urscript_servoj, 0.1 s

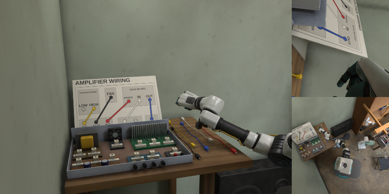R joints 31 40 92 -11 -38 -7, 632 -569 118, 45 -79 -42, 87 27 41, 10, tips 15 29 125, 15 64 125, 6 44 75, -10 40 67, -22 39 60. Torso joints 188. Base. Camera 212 558 440, 48 -85 -22, -87 -49 -2
servoj([0.5363, 0.7053, 1.5996, -0.1876, -0.6687, -0.1251])
rq_move(227)
set_thumb([0.015, 0.029, 0.125])
set_index([0.015, 0.064, 0.125])
set_middle([0.006, 0.044, 0.075])
set_ring([-0.010, 0.040, 0.067])
set_little([-0.022, 0.039, 0.060])
set_torso([0.188])
set_base([0.000, 0.000, 0.0000])

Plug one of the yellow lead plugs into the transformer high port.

servoj([0.6999, 0.6533, 1.4842, 0.0734, -0.7913, -0.4894])
set_thumb([0.014, 0.029, 0.125])
set_index([0.015, 0.065, 0.125])
set_base([0.000, 0.000, 0.0003])
